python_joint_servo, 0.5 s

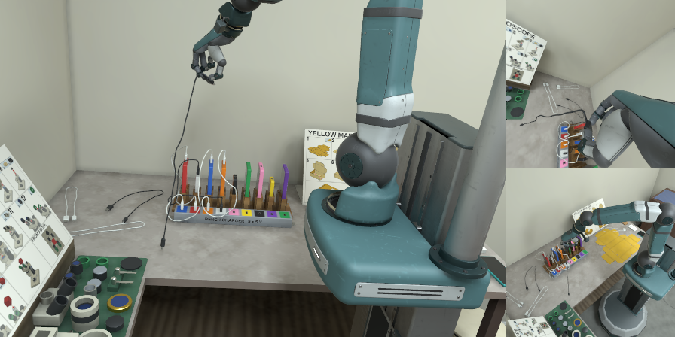R joints 49 -3 110 39 -10, 377 -347 509, -11 -4 -99, 76 -65 -6, 4, tips 19 33 107, 18 59 109, 7 46 62. Torso joints 767. Base. Camera 349 740 707, -9 -93 -37, -99 6 10
arm.servo_j([0.851, -0.060, 1.920, 0.686, -0.174])
arm.gripper.move(0.004)
arm.move_thumb(0.019, 0.033, 0.107)
arm.move_index(0.018, 0.059, 0.109)
arm.move_middle(0.007, 0.046, 0.062)
torso.move(0.767)
base.move(0.000, 0.000, 0.000)

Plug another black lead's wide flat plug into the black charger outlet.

arm.servo_j([0.850, -0.061, 1.921, 0.685, -0.173])
arm.gripper.move(0.000)
arm.move_thumb(0.019, 0.046, 0.100)
arm.move_index(0.020, 0.046, 0.101)
base.move(-0.140, 0.000, 0.002)
